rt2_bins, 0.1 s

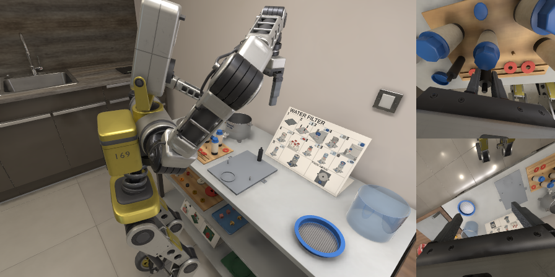R 363 -176 515, 0 0 -100, 0 100 0, 110. L 372 359 86, -25 5 -97, -17 -99 0, 23. Base. Camera -68 -728 767, 36 77 -53, 91 -40 3

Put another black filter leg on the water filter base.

0 128 128 128 128 128 128 0 125 112 139 128 128 136 255 128 128 128
